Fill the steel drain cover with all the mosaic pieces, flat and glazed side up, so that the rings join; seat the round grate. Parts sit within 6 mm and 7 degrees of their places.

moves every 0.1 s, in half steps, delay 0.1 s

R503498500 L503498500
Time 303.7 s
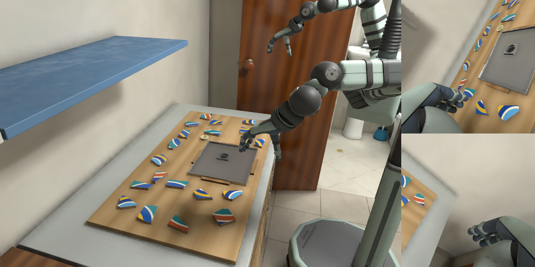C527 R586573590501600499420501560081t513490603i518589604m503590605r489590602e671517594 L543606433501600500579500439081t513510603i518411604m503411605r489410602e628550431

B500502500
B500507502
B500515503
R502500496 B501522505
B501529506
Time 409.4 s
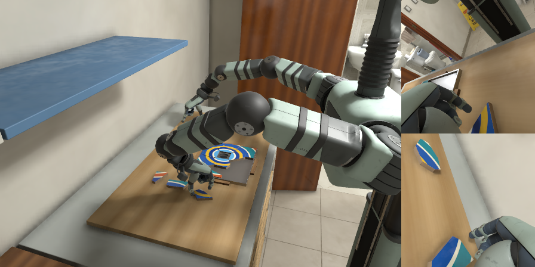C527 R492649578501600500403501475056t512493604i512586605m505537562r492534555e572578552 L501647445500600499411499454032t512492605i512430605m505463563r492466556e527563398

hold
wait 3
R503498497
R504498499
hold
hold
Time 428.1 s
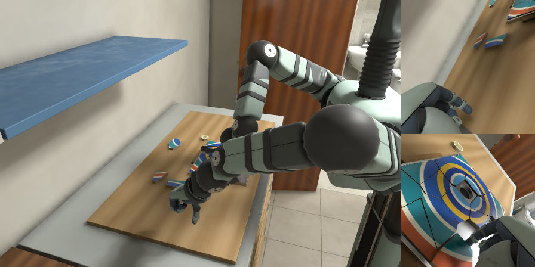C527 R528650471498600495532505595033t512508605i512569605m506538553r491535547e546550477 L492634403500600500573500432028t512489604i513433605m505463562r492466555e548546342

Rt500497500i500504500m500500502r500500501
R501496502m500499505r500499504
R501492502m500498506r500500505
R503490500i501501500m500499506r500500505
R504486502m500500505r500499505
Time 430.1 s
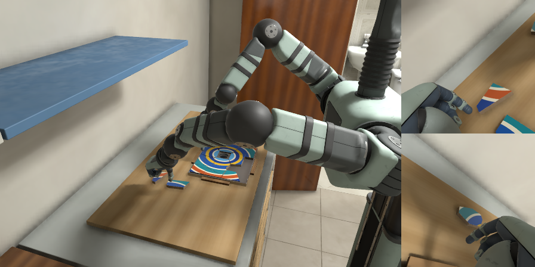C527 R493641509502600497425503566040t513504605i513575605m506536562r491534555e555539507 L468643461513596525590499455028t512489604i513433605m505463562r492466555e525566391

R441508566501438502500 L482520547507492499500
R444518561501440502500 L489514527506496500500
R452524551501448502500 L495506510
R460524542501456502500 L502502499
R474520528501470502500
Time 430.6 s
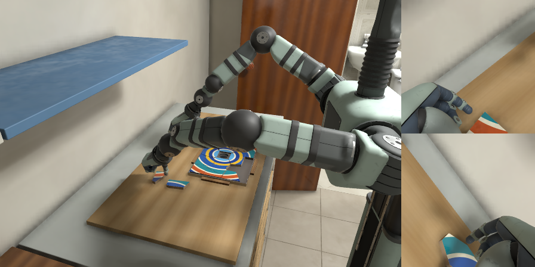C527 R477646526502600499402502518040t513504605i513575605m506536562r491534555e554550522 L464647471513594531592500460028t512489604i513433605m505463562r492466555e525572398

R484514516500482503500 L502498496
R494506505500490503500
R502500499
hold
hold
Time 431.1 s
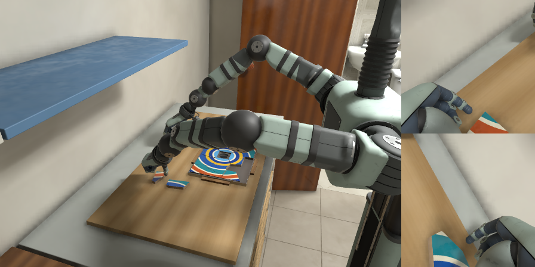C527 R474649530500600499400500505040t513504605i513575605m506536562r491534555e554554525 L464647471513594531592500460028t512489604i513433605m505463562r492466555e525572398

hold
hold
R502496496 L502498496
R502496493 L502498493
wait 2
R502498499
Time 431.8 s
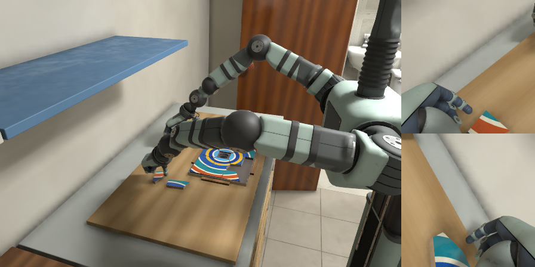C527 R474649529500600499400500505040t513504605i513575605m506536562r491534555e554554524 L464647471513594531592500460028t512489604i513433605m505463562r492466555e525572398

hold
L503502497
L504512499500498500500
L504518499t500497500i500503500
L503516497t500493500i500507500
L503510497t500490500i500510500
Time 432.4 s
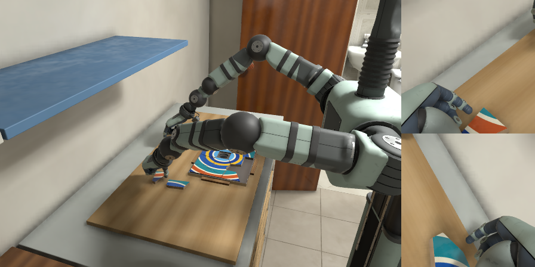C527 R474649529500600499400500505040t513504605i513575605m506536562r491534555e554554524 L464651471513594531592500461025t513487604i513435605m505463562r492466555e524574398

Li500508500
Lt500496499
Lt501492498i501508498m500500497r500500498
Lt501487497i502513496
Lr500500497
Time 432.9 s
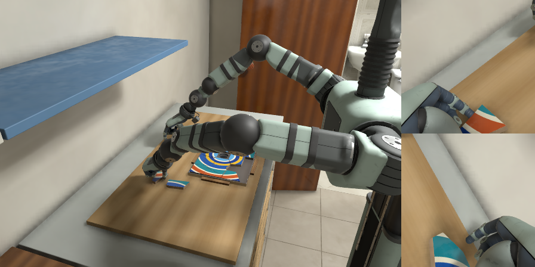C527 R474649529500600499400500505040t513504605i513575605m506536562r491534555e554554524 L464651471513594531592500461015t513480604i513442605m505463561r492466554e524574399

Lt501486497i502513497m500500497
Lr500500498
L502496499m500500497r500500498
L502492499m500500497r500500498
L507484496
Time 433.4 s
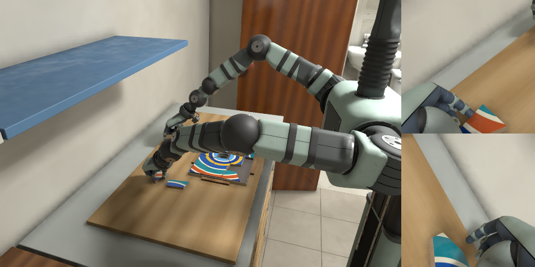C527 R474649529500600499400500505040t513504605i513575605m506536562r491534555e554554524 L464651471513594531592500461015t512480604i513442605m505463557r492466551e524574399

L519476497m500500498r500500498
L536468499500496500500
L558464498500492500500m500499498r500499498
L580464498500492500500
L598468498500490500500e509456477
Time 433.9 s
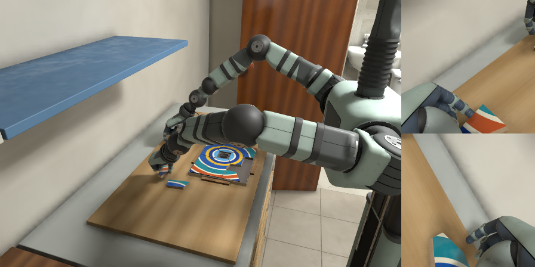C527 R474649529500600499400500505040t513504605i513575605m506536562r491534555e554554524 L474644471512594531594500465015t512480604i513442605m505463554r492466548e526563393

L609476499500488500500
L615488500500488500500r500499499
L618498500500486500500
L619500501500486500500
L618502500500488497500
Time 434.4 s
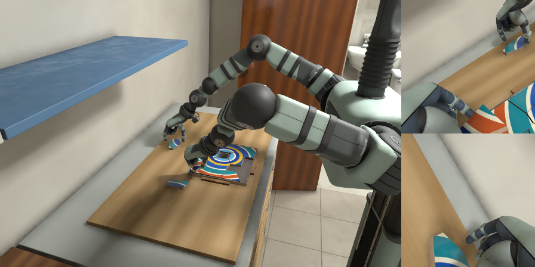C527 R474649529500600499400500505040t513504605i513575605m506536562r491534555e554554524 L504640471507594532597501476015t512480604i513442605m505462553r492464547e530553396

L615508500500488497500
L607518499500488500500
L591524499500490500500
L570522499500492500500
L546518498500494500500e515516545
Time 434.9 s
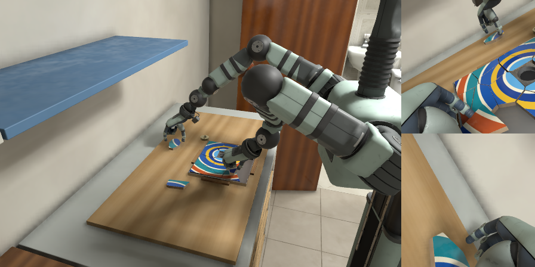C527 R474649529500600499400500505040t513504605i513575605m506536562r491534555e553554524 L533645471503594533599502487015t512480604i513442605m505462553r492464547e538551416

L527514498499496498500
hold
Lt502486497r500499500
hold
hold
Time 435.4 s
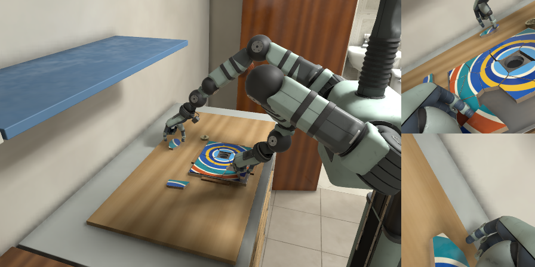C527 R474649529500600499400500505040t513504605i513575605m506536562r491534555e553554524 L537647471503594533599501488015t513480604i513442605m505462553r492464547e539553419

R503508500500502500500 L503502497502496499500
R503518500t500501500i500499500 L503506497502492499500
R503518500t500505500i500496500 L503506497
R502510499t500508500i500492500 L502504496
R503504497t500510500i500490500 L501500492
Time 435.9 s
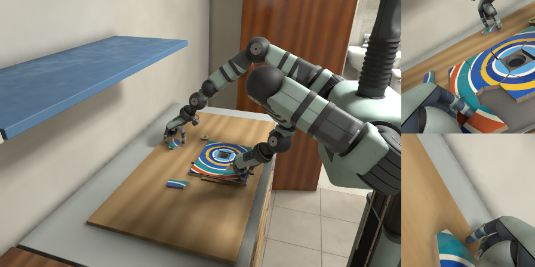C527 R474652530501600499400501506034t512507605i513571606m506536562r491534555e552556524 L537648471502594533600500492015t513480604i513442605m505462553r492463547e539554421

Rt501500500i500499500 L502500487t502490498i501510498
Rt500505500i500495500m500500499 L502500487t500497499i500503499
Rt501510499i501490499m500500497r500500498 Lt500501500i500499500
Rt500515498i501485498 L502500496
Rm500500497r500500497 Li500499500
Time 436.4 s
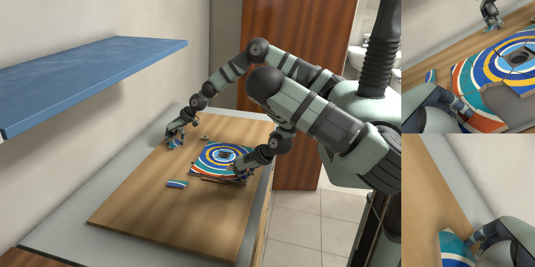C527 R474653530501600499400501506027t513512605i513566606m506536560r491534554e552557524 L537648469502594533600500492018t513482605i513441605m505462553r492463547e539554420

Rt501515497i502485497m500500497 Lt500501500i500499500
Rr500500498 Lt500503500i500497500
R502494499m500500497r500500498 L502498496t500504500i500495500
R503488497t501515498r500500498 L502496496i500494500
R511478491502494499500 L502492499i500496500
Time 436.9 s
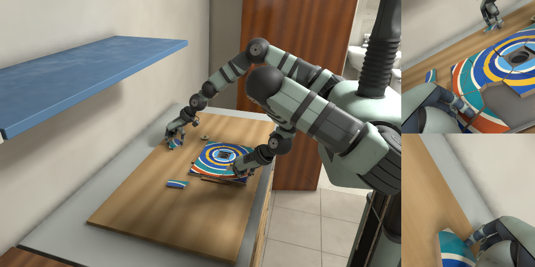C527 R474652530500600499400501506026t513512604i514565605m506537556r491534550e553556524 L537648469502594533600500492023t513485605i513436605m505462553r492463547e539554420

R520470483502486499500m500500498r500501498 L502486499t500500499i499500500m500501504r500501504
R534464472500474500500 L495478497497502500500t500499500i500501500m500502506
R550464460502462499500 L479472494496504501500t500502500i500499500m500501506r500501504
R565466450502452499500i500486498m500501498r500501498e537462516 L457472492493506501500t500506500i500495500m500500505r500501504
R575472440502444499500 L437476488490510501500t500509500i500491500m500499504r500501504
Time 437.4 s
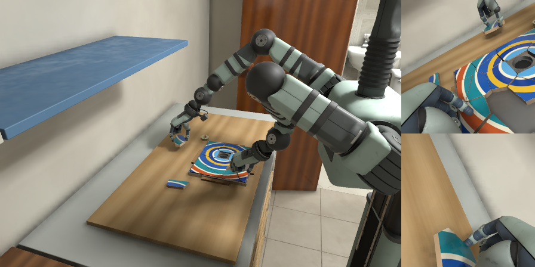C527 R483644523501600501402501482026t513512604i514565605m506537554r491535549e560546527 L533643468503595531599500490024t513486604i513435605m505464559r492465551e537550412

R580484437503440497500 L417484486486514502500t500511500i500489500m500500503
R582494433503438497500 L403494485483516504500t500512500i500489500r500501502
R582500433500436497500 L396500483483518504500t500512500i500489500
R582500436502436499500 L395500481481520506500t500509500i500492500
R584498435502438499500 L398504482482518507500e485522479
